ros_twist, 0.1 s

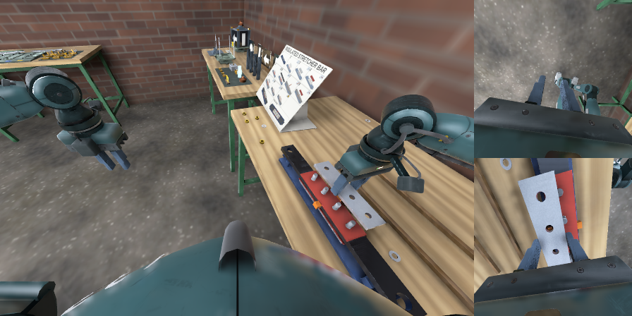R 345 -286 100, -1 0 -100, -27 96 0, 50. L 400 329 127, 1 0 -100, 5 -100 0, 30. Base. Head 0 46. Camera 110 0 453, 70 0 -72, 0 -100 0

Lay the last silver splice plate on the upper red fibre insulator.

right_twist: {linear: {x: -0.028, y: 0.088, z: -0.020}, angular: {x: 0.00, y: 0.00, z: 0.00}}
right_gripper: {position: 0.040}
left_twist: {linear: {x: 0.000, y: 0.000, z: 0.000}, angular: {x: 0.00, y: 0.00, z: 0.00}}
left_gripper: {position: 0.030}
cmd_vel: {linear: {x: 0.000, y: 0.000}, angular: {z: 0.00}}
head: {pan: 0.00, tilt: 0.00}
